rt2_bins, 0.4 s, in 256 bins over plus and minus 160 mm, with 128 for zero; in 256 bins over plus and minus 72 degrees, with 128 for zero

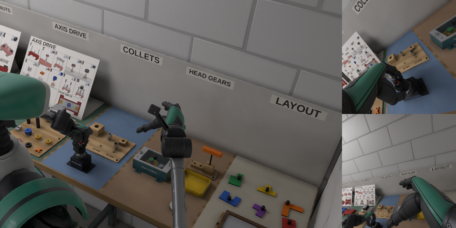R 431 -42 483, -4 85 -52, 94 21 27, 96, tips 15 -12 123, 21 106 124, 4 106 125, -13 107 122, -28 104 102. L 405 363 98, 0 1 -100, -84 -55 -1, 31, tips 15 -23 124, 24 -70 126, 6 -68 125, -9 -40 59, -21 -40 54. Base. Camera -178 -760 1148, 57 60 -57, 77 -63 10

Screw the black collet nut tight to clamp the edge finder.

0 128 128 128 128 128 128 0 128 128 128 128 128 128 128 128 128 128 128 128 128 128 128 127 128 127 128 129 63 212 128 127 128 128 129 128 128 129 128 128 127 127 127 127 126 128 128 128
